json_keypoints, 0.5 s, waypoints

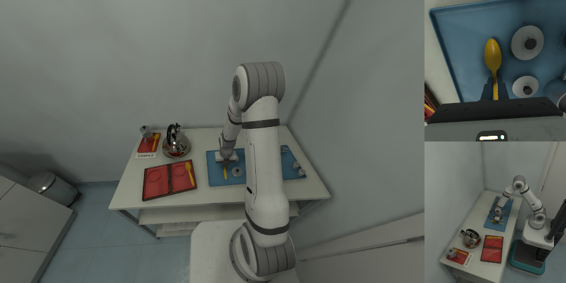R 467 47 868, 0 0 -100, 2 -100 0, 9. Base. Camera 5 146 1571, 69 -4 -72, -6 -100 0
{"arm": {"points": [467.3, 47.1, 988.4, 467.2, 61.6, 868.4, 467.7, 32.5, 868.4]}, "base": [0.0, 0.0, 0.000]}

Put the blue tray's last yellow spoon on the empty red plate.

{"arm": {"points": [451.6, 130.7, 1023.6, 451.2, 144.7, 903.7, 452.8, 118.4, 903.5]}, "base": [0.1, 0.0, 0.000]}
